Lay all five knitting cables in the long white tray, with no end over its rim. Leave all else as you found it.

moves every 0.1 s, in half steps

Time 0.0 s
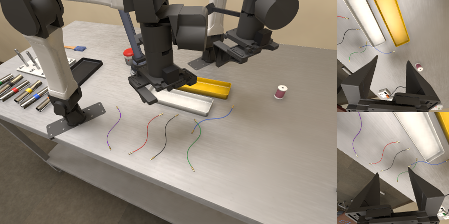C548 R484587342501600501585499553075 L536583367499600499586501552075

R500500500500500500460
R484504493500500500460 L513500504500494500500
R462510484501500499460 L534498511500484500500
R422526465503500497478 L572500521500468497500
R383546445503500494500 L609500530500452497500
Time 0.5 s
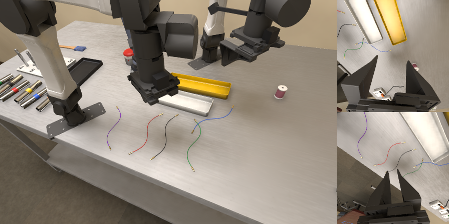C548 R476589340500600502586500551022 L542583368500600499581501559075

R354574431504498493500 L637502538500440494500
R342598424503496489500 L650500545500434494500
R358606427503492486500 L641500545500438494500
R392598435 L617500538500450494500
R439572451497486483500 L581500524501466496500
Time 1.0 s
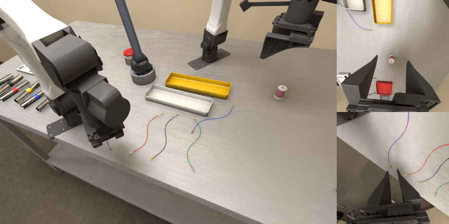C548 R447604329499600506589498545022 L566583376502600500554499584075

R477544463
hold
L507500501
hold
R508504494496494493500
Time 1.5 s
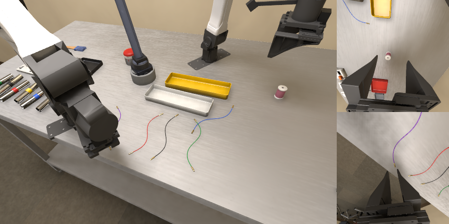C548 R444610325504600504587495550022 L572583377503600500547498588075

R510504493493496493500 L503500500500498500500
R511506489487496490500
R516508484480496486500
R517518480473496482500
R518530479467498479500
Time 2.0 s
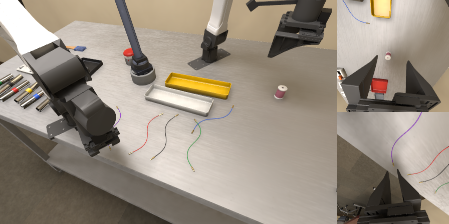C548 R445611324510599497585493552022 L572583377503600500547498588075

R520542477469498480500
R520550477470500482500
R521546476476502484500
R520536477
R520524477
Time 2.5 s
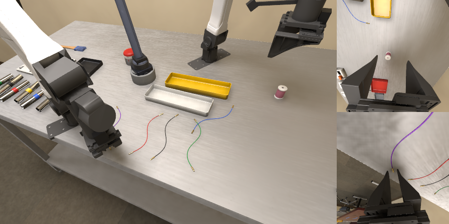C548 R446619324517598487584493554022 L572583377503600500547498588075

R517518480
hold
R510510487493502496478
hold
hold
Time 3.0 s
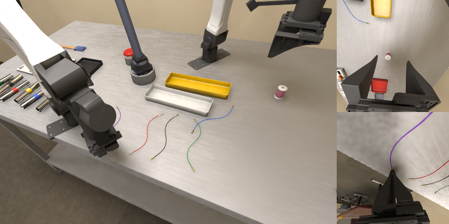C548 R446621323517597484584494554003 L572583377503600500547498588075

R500500500500500500500 L500500500500500500500
hold
hold
hold
hold
R501474501
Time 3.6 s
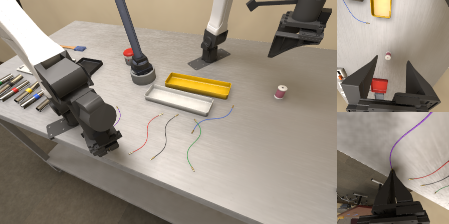C548 R446621323518597483584494554002 L572583377503600500547498588075

R501444501
R501406501
R497388508
R496392521507496507500
R504404535510488510500
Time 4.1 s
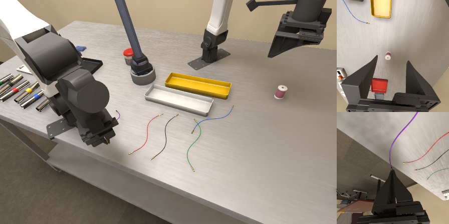C548 R450605320522595480583493555002 L572583377503600500547498588075

R527420552511478511500
R551432565510468510500
R579444576508458508500
R603454583504450507500
R627468590503442506500
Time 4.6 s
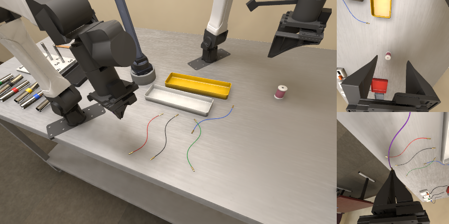C548 R463591330524596488568492573002 L572583377503600500547498588075

R644480593500438503500
R653488593500434500500
R654490592499430499500
R647492587499428496500
R637494583500430497500
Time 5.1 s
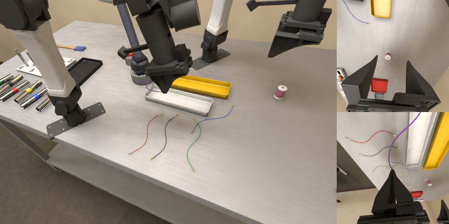C548 R493587348528596498533492594002 L572583377503600500547498588075

R620498575501434499500
R603502566500440500500
R575504552500452503500
R548504537500462503500
R521502521
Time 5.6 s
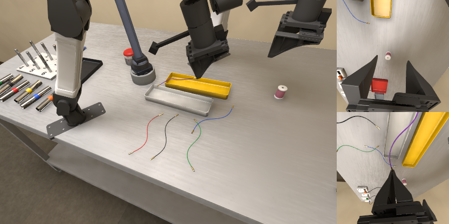C548 R515587360531595507501493600002 L572583377503600500547498588075

R503502511
hold
hold
R494502503501496504500
hold
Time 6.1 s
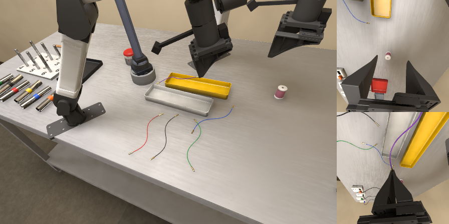C548 R516587361530595508495493600002 L572583377503600500547498588075

hold
hold
hold
hold
hold
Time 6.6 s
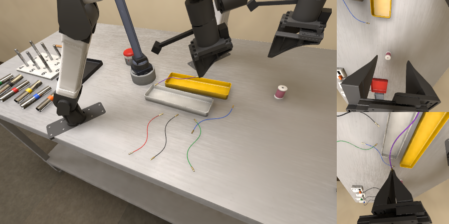C548 R515587361529595508495493600002 L572583377503600500547498588075

hold
hold
R501522501
R506546500
R507574499
